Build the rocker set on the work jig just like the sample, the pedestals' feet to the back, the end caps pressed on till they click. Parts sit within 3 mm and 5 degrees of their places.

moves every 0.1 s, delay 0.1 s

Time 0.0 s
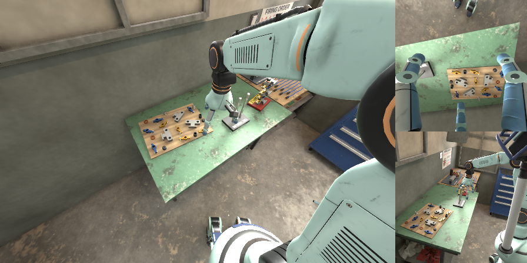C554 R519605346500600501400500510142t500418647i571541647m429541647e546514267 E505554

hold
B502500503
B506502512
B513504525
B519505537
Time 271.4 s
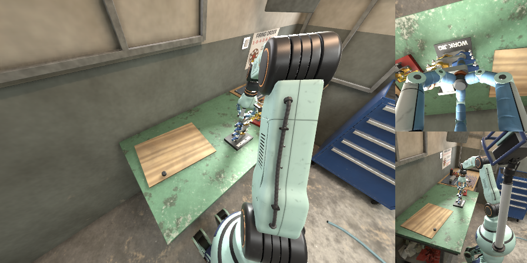C546 R565623398502600502400502505020t500481631i515508631m485508630e544525319 E463547

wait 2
R500504500
R500501500
R500499500
R500498500
R500498500
Rt500505497i493497496m506496496
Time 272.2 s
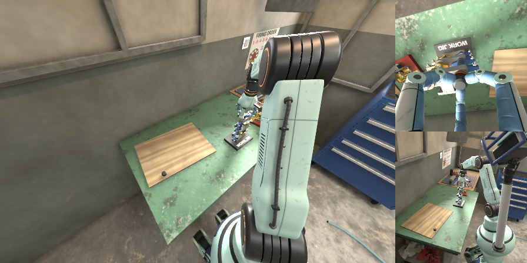C547 R564622398502600502400502505020t500481631i515508632m485508631e544525319 E463547

hold
Rt500506497i492496495m507495495
Rt500505497i493496496m506496496
Rt500502499i498499499m502499499
Rt500499500i501500500m499501500
Rt500497500i503502500m497502500
Rt500495500i504502500m496502500
Rt500491500i509506499m492505500
Rt500494501i507505500m494504501
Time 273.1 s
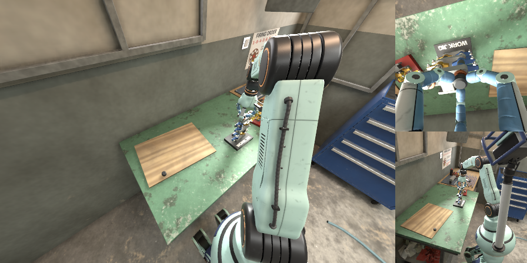C547 R564622398502600502400502505026t500478632i518509633m482510632e544525319 E463547

hold
hold
hold
R500487500
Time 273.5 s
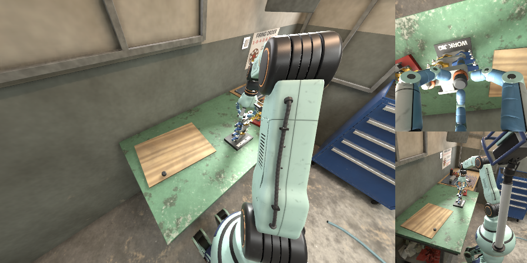C547 R564622398502600502400502505040t500471633i524514632m476513632e544525319 E463547

R497476498
R481482489
R463496480
R452508474
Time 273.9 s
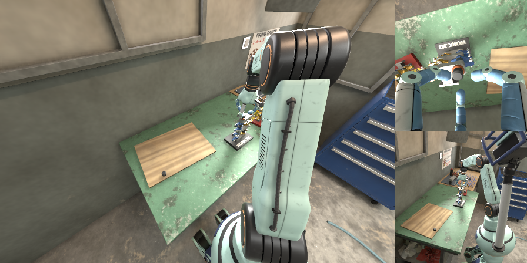C547 R561615396502600502400502505040t500471633i524514632m476513633e542523315 E463547

R449515472
R450517472
R450517473499500501500
R449518472
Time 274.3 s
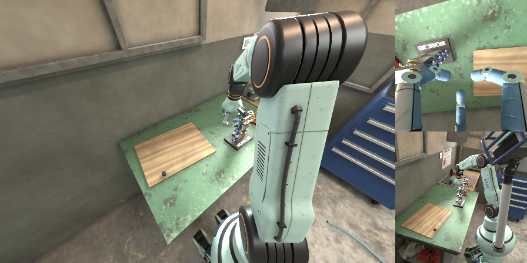C547 R539620384502600502400502505040t500472633i524514632m476513633e535518305 E463547

R450519472
R450520472
R451521473
R451523474499500501500
